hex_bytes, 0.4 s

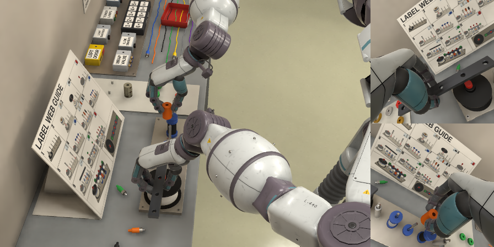R -30 1059 1256, 0 100 0, -100 0 9, 17, tips 22 37 153, 34 74 154, 9 76 154. L -46 1074 963, 0 100 2, 100 0 -9, 20, tips 21 -37 153, 29 -77 155, 6 -78 154. Base. Camera 2088, 1 67 74, 100 -2 0

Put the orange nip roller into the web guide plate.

8777A48AC800800800FA8800800800800800800800800800800800800800800800F44800800800800800800800800800800800800
